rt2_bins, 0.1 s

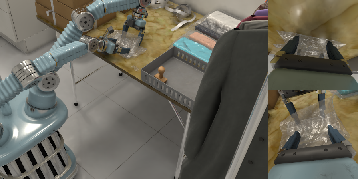R 238 561 761, 7 88 -46, 100 -8 0, 94. L 236 640 758, 0 -36 -93, 100 -1 0, 94. Camera 1187 -435 1738, -47 56 -68, 74 67 3

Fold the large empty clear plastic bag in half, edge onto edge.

0 129 128 129 128 128 128 0 128 128 128 128 128 128 0
